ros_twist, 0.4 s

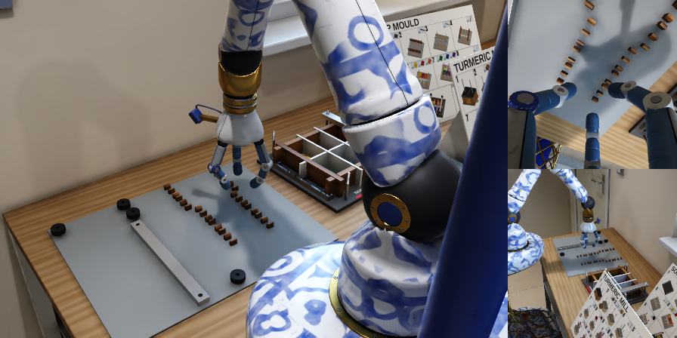R 453 -116 112, 0 2 -100, -16 -99 -2, 45, tips 0 -31 146, 26 15 146, -26 15 147. Base. Camera -131 470 662, 57 -62 -54, -73 -68 1

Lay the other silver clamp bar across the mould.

twist: {linear: {x: 0.016, y: 0.229, z: -0.053}, angular: {x: -0.01, y: 0.00, z: -0.02}}
gripper: {position: 0.044}
thumb: {thumb_x: 0.000, thumb_y: 0.000, thumb_z: 0.000}
index: {index_x: 0.000, index_y: 0.000, index_z: 0.000}
middle: {middle_x: 0.000, middle_y: 0.000, middle_z: 0.000}
cmd_vel: {linear: {x: 0.000, y: 0.000}, angular: {z: 0.000}}
